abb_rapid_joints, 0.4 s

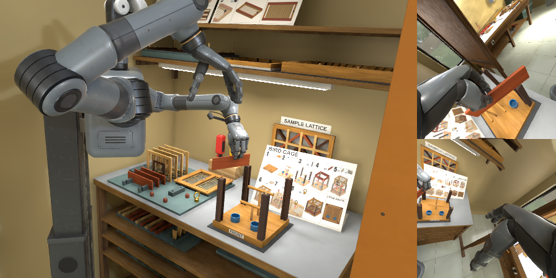R joints 98 139 -52 139 -58 82 -149, 301 -241 1441, 0 0 -100, 100 0 0, 96, tips 17 -13 122, 29 106 123, 6 107 125, -18 107 121. L joints 27 63 -29 119 91 -64 -31, 506 155 1130, 1 -7 -100, -26 96 -7, 1, tips 17 -38 123, 24 -56 125, 6 -55 124, -13 -37 61. Torso joints 857. Camera 94 -1093 1588, 22 93 -29, 98 -21 6
T_ROB_R: MoveAbsJ [98.5,138.8,-51.8,138.8,-58.3,81.6,-149.1], vmax, fine, tool0;
T_ROB_R: g_MoveTo 96.0;
T_ROB_R: Set_thumb [16.9,-12.7,121.9];
T_ROB_R: Set_index [29.1,106.0,123.5];
T_ROB_R: Set_middle [5.6,107.0,124.6];
T_ROB_R: Set_ring [-18.0,106.8,121.1];
T_ROB_L: MoveAbsJ [26.6,63.3,-28.8,118.6,90.6,-63.6,-31.1], vmax, fine, tool0;
T_ROB_L: g_MoveTo 0.6;
T_ROB_L: Set_thumb [17.0,-38.4,123.1];
T_ROB_L: Set_index [24.3,-56.0,124.6];
T_ROB_L: Set_middle [5.6,-55.0,124.4];
T_ROB_L: Set_ring [-12.9,-36.8,60.9];
Set_torso [857.5];

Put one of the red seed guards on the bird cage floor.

T_ROB_R: MoveAbsJ [98.5,138.9,-51.9,138.8,-58.2,81.6,-149.2], vmax, fine, tool0;
T_ROB_R: Set_thumb [16.8,-12.7,121.9];
T_ROB_R: Set_index [29.1,105.9,123.5];
T_ROB_L: MoveAbsJ [41.0,50.5,-38.4,106.8,76.5,-63.1,-15.8], vmax, fine, tool0;
T_ROB_L: g_MoveTo 0.5;
T_ROB_L: Set_thumb [21.6,-69.3,107.7];
T_ROB_L: Set_index [23.3,-40.1,117.4];
T_ROB_L: Set_middle [5.6,-39.7,116.3];
T_ROB_L: Set_ring [-13.2,-37.0,61.0];
